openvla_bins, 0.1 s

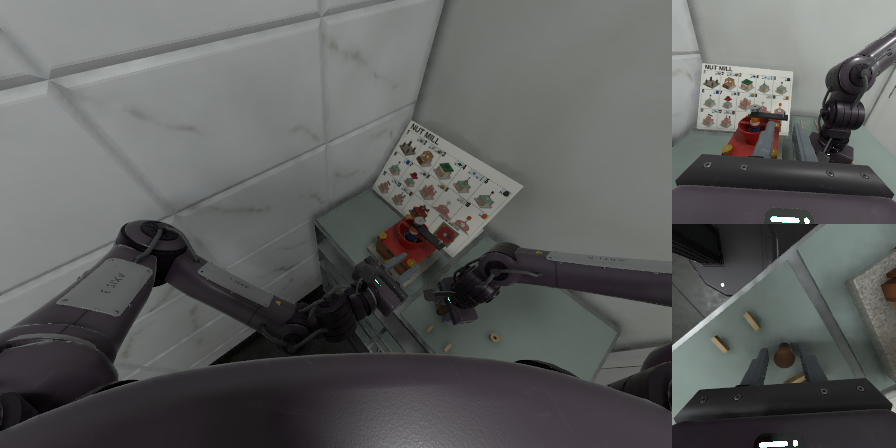R 314 253 684, 0 58 82, -13 -81 57, 44. L 162 89 527, 78 -39 48, 61 65 -46, 26. Base. Camera 741, 0 -58 -82

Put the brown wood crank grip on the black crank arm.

128 129 128 128 128 128 9 128 128 128 128 128 128 59 128 128 128
